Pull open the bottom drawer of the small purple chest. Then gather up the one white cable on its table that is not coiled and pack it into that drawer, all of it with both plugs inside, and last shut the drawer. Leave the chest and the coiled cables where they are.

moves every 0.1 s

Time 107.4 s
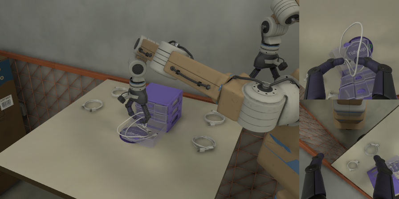C529 R603625492500600500405500469126t500426646i500574647e657550489 L492662498500600500432500573022t500520630i500481631e517579451

hold
L504498500
L505498503501500501500
L507498508502499501500
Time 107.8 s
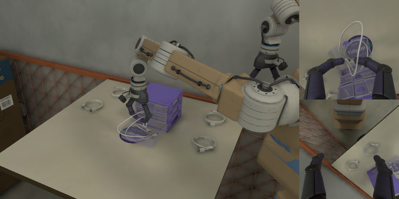C529 R603625492500600500405500469126t500426646i500574647e657550489 L493662500499600501432499573022t500520630i500481631e517579451

L508499512503499502500
L509501515503500503500
L508503515504500503500
L507507514505500503500
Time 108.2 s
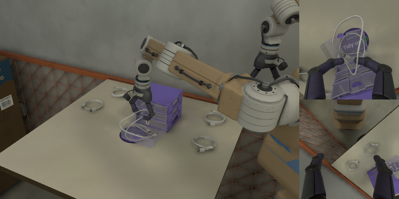C529 R603625492500600500405500469126t500426646i500574647e657550489 L495664507496600506431493572022t500520630i500481631e521581454

L506510512505499503500t500505500i500494500
L504512508505498502500t500510501i500490500
L503513504505498502500
L501512501504498502500
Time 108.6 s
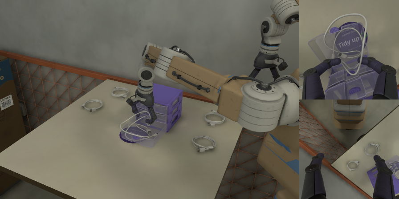C529 R603625492500600500405500469126t500426646i500574647e656550489 L496670511492599513430486570040t500529631i500473631e519584453

L501512500503498501500t500502500
L502508500502498501500t500500499
L502504499t500500499
L501500498501499500500
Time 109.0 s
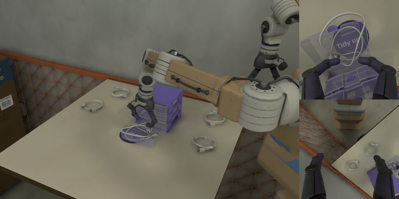C529 R603625492500600500405500469126t500426646i500574647e657550489 L496674512491599514429484568042t500529630i500471631e518587452

hold
L502498498
hold
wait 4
L501498498
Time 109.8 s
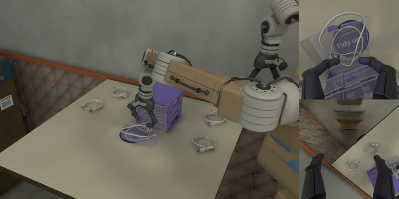C529 R603625492500600500405500469126t500426646i500574647e657550489 L496674512491599515428484568042t500530630i500471631e517587452

hold
hold
L498494495498500499500t500494500i500505500
L494490490496501498500
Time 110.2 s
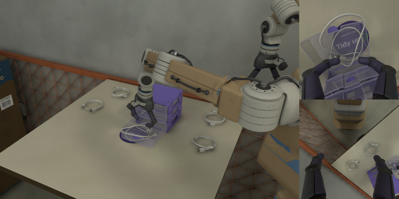C529 R603625492500600500405500469126t500426646i500574647e657550489 L495673511492599513428485568040t500528630i500472631e518587452

L489488485495501498500i500505500
L484489479494500498500t500497500i500505500
L481493476496500498500i500505500
L480497474498500499500t500498500i500505500
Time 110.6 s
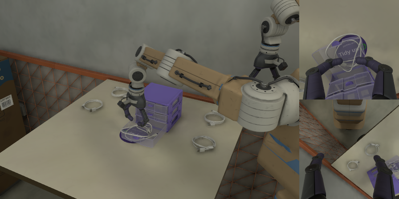C529 R603625492500600500405500469126t500426646i500574647e656550489 L487669504496600507428492569028t500523630i500478631e521587454

L479499471498500499500t500497500i500505500
L479500472498500499500t500497500i500505500
L481502475498500500500t500496500i500505500
L485505479t500496500i500505500
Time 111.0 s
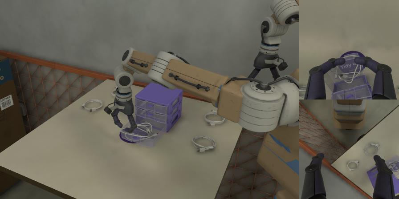C529 R603625492500600500405500469126t500426646i500574647e657550489 L478670495497600504428495569020t500520630i500483631e515587450

L491510485500500501500t500496500i500505500
L498513493501500502500t500496500i500505500
L503510499502499502500t500496500i500505500
L508505504t500496500i500505500
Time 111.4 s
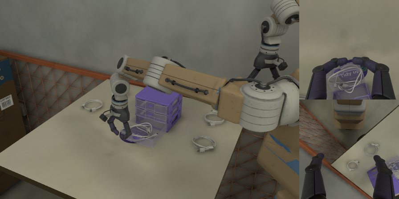C529 R603625492500600500405500469126t500426646i500574647e657550489 L474676491495600505428493569008t500514630i500490631e512589446

L511500507501498500500t500496500i500505500
L514498510501496500500t500496500i500505500
L515497510501495500500t500495500
L515497509501494500500t500495500i500505500
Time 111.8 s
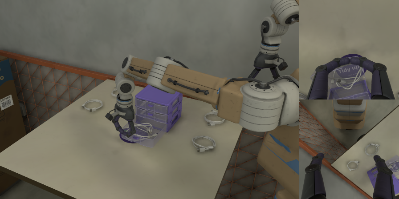C529 R603625492500600500405500469126t500426646i500574647e657550489 L479676496495600506425493565000t500509631i500495631e515590449

L516498509501493500500t500495499i500505499
L516498508501492500500t500495499i500505499
L515500506501493500500t500494499
L514503504501494499500t500494498
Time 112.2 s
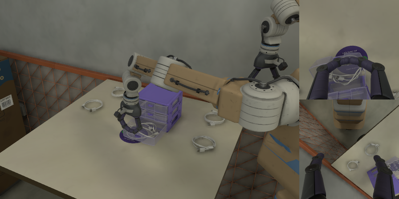C529 R603625492500600500405500469126t500426646i500574647e657550489 L484676500495600507418492557000t500507632i500495633e517590451

L512506501500495499500t500498498i500503498
L512511499499496499500t500496497i500507496
L513516498499497499500t500495497i500508496
L513519498499498499500t500494498
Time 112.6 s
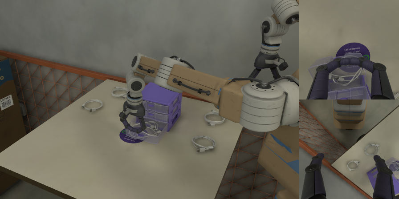C529 R604625492500600500405500469126t500426646i500574647e656550489 L487677501495600507414492550000t500509629i500497629e519592453

L511519497
L510519497499500499500
L509513496498500498500
L508505496497500497500
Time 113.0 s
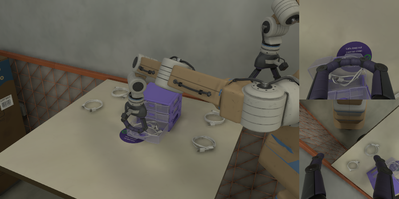C529 R604625492500600500405500469126t500426646i500574647e656550488 L489678501496600507413493549000t500510628i500498627e520592453

L506493494496500498500
L505482490496500498500
L500474482497499498500
L498472474e470475476
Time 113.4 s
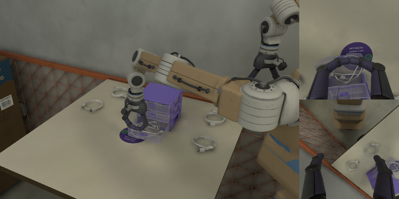C529 R603625492500600500405500469126t500426646i500574647e656550488 L489672498499600501412498548000t500508631i500496632e519588453

L498477475499500499500e470475473
L500486482
L502494491i500504497
hold
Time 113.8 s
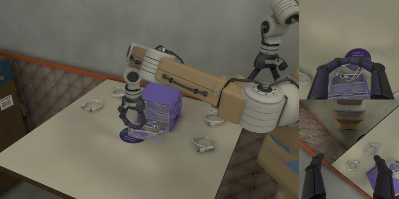C529 R603625492500600500405500469126t500426646i500574647e657550489 L488666491499600501412499548000t500508631i500496632e509580443

Lt500495497
Lt500497498i500504497
L502498498i500504497
hold
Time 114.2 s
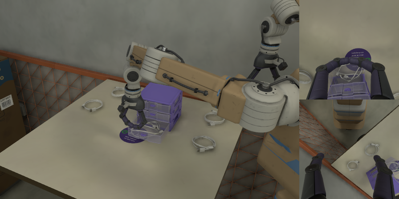C529 R603625492500600500405500469126t500426646i500574647e657550489 L488666491500600500412500548000t500507631i500495631e509580443

Li500503498
L505499501500499500500t500498498
L511501506500498500500
L518503512500496500500
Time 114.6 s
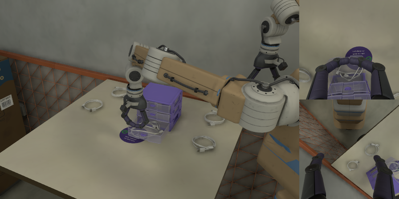C529 R603625492500600500405500469126t500426646i500574647e657550489 L489666493500600500412500547000t500507631i500494631e510581445

L524505518500495500500i500503498
L526508519500494500500t500498498
L522512515500495500500e520509518
L514514509500497500500e517510513
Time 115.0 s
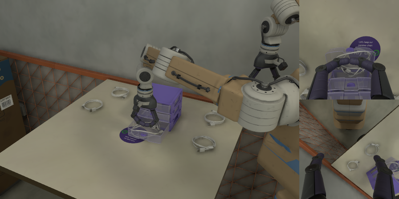C529 R603625492500600500405500469126t500426646i500574647e657550489 L500671501500600500408500539000t500507630i500494631e518584452

L507515503i500502498e513514509
L504516500
L502516498t500499499
L502515498
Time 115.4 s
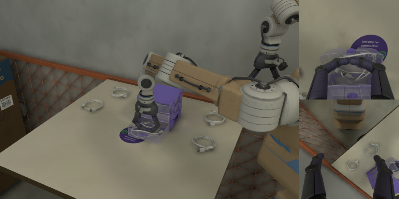C529 R603625492500600500405500469126t500426646i500574647e656550488 L500679502500600499408501539000t500507630i500494630e522589455

L502514498t500498499i500505499
L502509498t500496498i500507497
L502503498
L502495498i500507497
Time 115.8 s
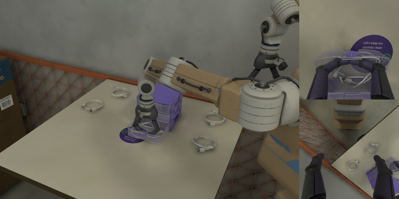C529 R603625492500600500405500469126t500426646i500574647e657550489 L500683502500600500408500539000t500507630i500495630e524593456

L502485497t500496498
L501477496i500507497
L500473493t500495498
L496474486i500508497
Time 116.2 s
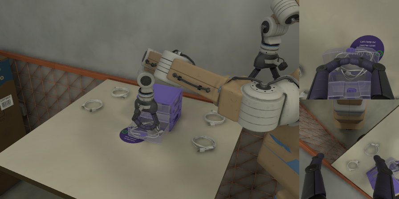C529 R603625492500600500405500469126t500426646i500574647e656550489 L499674501500600500408500539000t500507630i500495631e520587453

L490479475i500506497
L488485471
L490489475t500497498i500503497
L494493484
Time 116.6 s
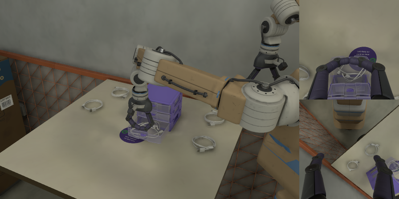C529 R603625492500600500405500469126t500426646i500574647e657550489 L494668491500600500408500539000t500507631i500495631e508581442

hold
Lt500498498i500503498
hold
Li500503498
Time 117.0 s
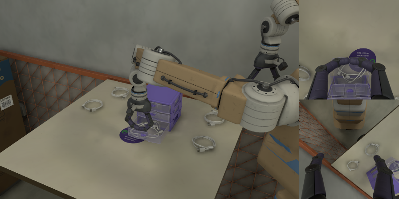C529 R603625492500600500405500469126t500426646i500574647e657550489 L493668490500600500408500539000t500507630i500495631e507581441

L501499498502500500500
L501501498504500499500
L501505498508501496500i500502498
L501510498513501494500
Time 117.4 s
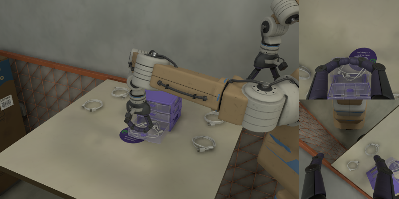C529 R603625492500600500405500469126t500426646i500574647e657550489 L493670490504600509408500540000t500507630i500494630e503582436

L500514498517501493500
L501516500518502493500t500499499
L502518502516501494500
L503518504513501495500
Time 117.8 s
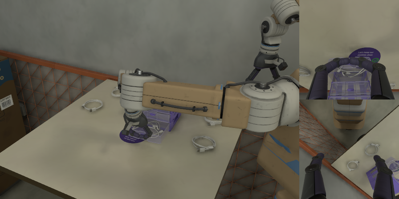C529 R603625492500600500405500469126t500426646i500574647e657550489 L494678492514594531409500541000t500508630i500494630e496589421

L503513505510501496500
L503507504
L503502503
L502499501501500500500
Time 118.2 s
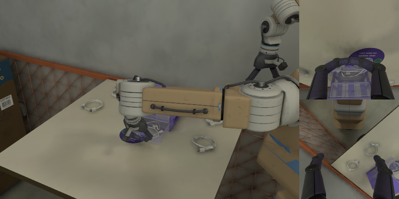C529 R603625492500600500405500469126t500426646i500574647e657550489 L495682494517592536409500542000t500508630i500494630e495592419

hold
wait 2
Li500502499
hold
L501498501
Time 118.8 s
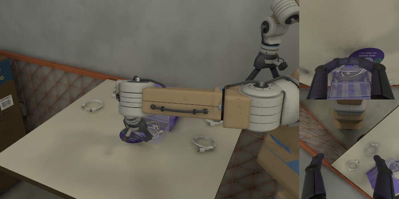C529 R603625492500600500405500469126t500426646i500574647e657550489 L494682494517591537409500542000t500508630i500494630e495592419

hold
hold
hold
L503498502
L504498505t500499499
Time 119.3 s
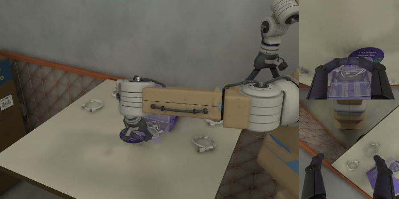C529 R603625492500600500405500469126t500426646i500574647e657550489 L495681495517591537409500542000t500508630i500494630e495592420

L506499509
L507499512
L509498515
L510497518
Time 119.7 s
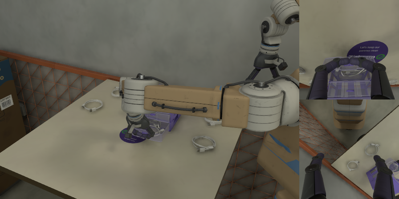C529 R603625492500600500405500469126t500426646i500574647e657550489 L497682500517591537409500542000t500508630i500494630e497593425

L510498519
L509498518
L509498517
L510498518
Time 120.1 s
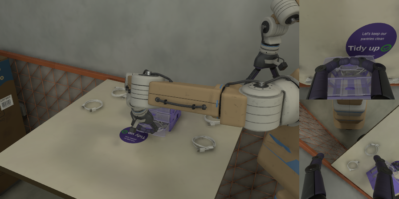C529 R603625492500600500405500469126t500426646i500574647e657550489 L501682508517591537409500542000t500508630i500494630e502594433

L509498516
L508498514
L507498511
L506498508
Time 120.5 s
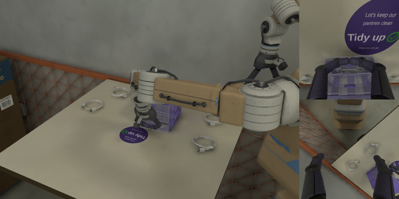C529 R603625492500600500405500469126t500426646i500574647e657550489 L504682515517591537409500542000t500508630i500494630e506595439

L505498506
L504498505t500497499i500504498
L503498503i500503499
L502498501
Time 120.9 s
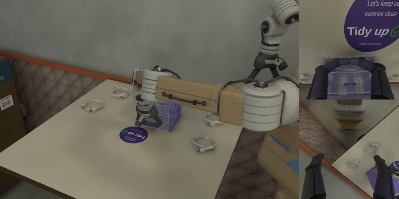C529 R603625492500600500405500469126t500426646i500574647e657550489 L505682518517591537409500542000t500507630i500494630e509595442

Li500504499
hold
Lt500497499
hold
L501498498
L500497495t500503500i500498500
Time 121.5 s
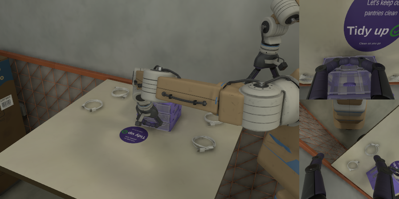C529 R603625492500600500405500469126t500426646i500574647e657550489 L505682518517591537409500542000t500507630i500494631e509595442

L498496491t500514501i500485500
L495491485499499501500t500520500i500477500
L494485480498500501500t500520501i500478500
L493474477495500502500t500512500
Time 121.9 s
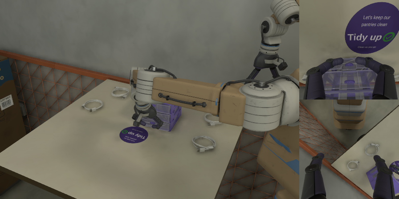C529 R603625492500600500405500469126t500426646i500574647e657550489 L503679513516592536409499541028t500523631i500479631e504592436

L493466478491500503500
L494459479489500504500
L494454480487500505500
L494453480487500505500t500500499e514464515
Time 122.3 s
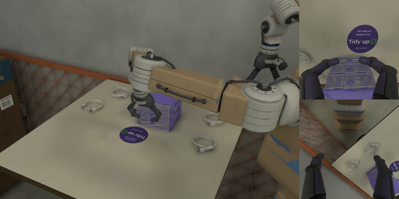C529 R603625492500600500405500469126t500426646i500574647e657550489 L499662503510597522409499541046t500531631i500469631e503580435

L495454480487500505500e518461517
L495456481488500505500e521464518
L496460484489500505500e523469518
L497470488491500504500e521478516
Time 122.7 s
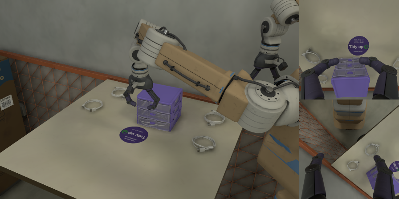C529 R603625492500600500405500469126t500426646i500574647e657550489 L495644495502600506409500542046t500531630i500469631e509565440

L499480491494500503500e516487513
L501490495
L501496497
hold
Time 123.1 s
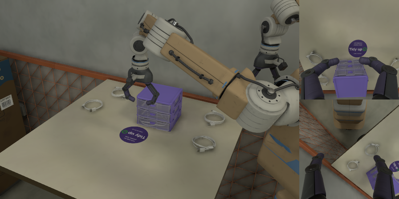C529 R603625492500600500405500469126t500426646i500574647e656550489 L494639493500600501409499541046t500531630i500469631e513561441

hold
hold
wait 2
L503499498
hold
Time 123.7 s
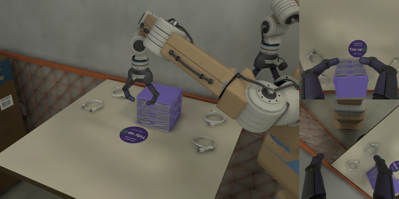C529 R603625492500600500405500469126t500426646i500574647e657550489 L495639493500600501409499542046t500531630i500469631e513561441

hold
hold
hold
hold
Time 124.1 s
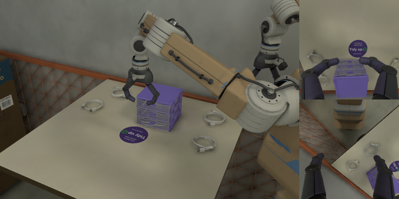C529 R603625492500600500405500469126t500426646i500574647e657550489 L495639493500600501409499542046t500531630i500469631e513561441

hold
hold
hold
hold
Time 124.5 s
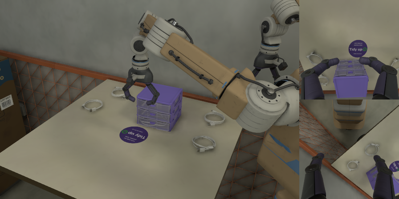C529 R603625492500600500405500469126t500426646i500574647e657550489 L495639493500600501409499542046t500531630i500469631e513561441

done
